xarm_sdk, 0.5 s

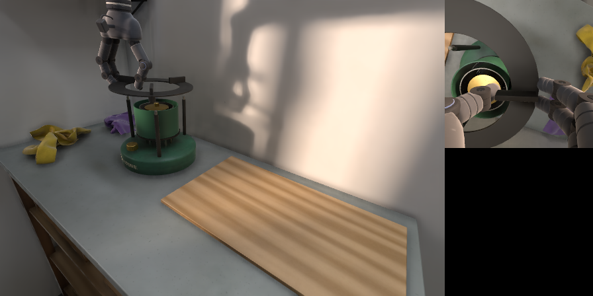R 672 280 1101, -1 4 -100, -32 95 4, 52, tips 0 -39 176, 15 35 177, -15 35 177. Camera 266 -331 1239, 75 48 -45, 56 -82 6
arm.set_servo_cartesian([672.1, 280.2, 1101.0, 177.7, 0.3, -161.3])
arm.set_gripper_position(290)
arm.move_thumb(0.0, -39.4, 176.0)
arm.move_index(15.2, 35.2, 177.4)
arm.move_middle(-15.2, 35.0, 177.1)

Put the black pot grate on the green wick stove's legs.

arm.set_servo_cartesian([699.1, 302.8, 1082.8, 178.2, 0.7, -161.4])
arm.set_gripper_position(207)
arm.move_thumb(0.0, -16.1, 169.8)
arm.move_index(15.2, 18.4, 173.4)
arm.move_middle(-15.2, 18.4, 173.2)
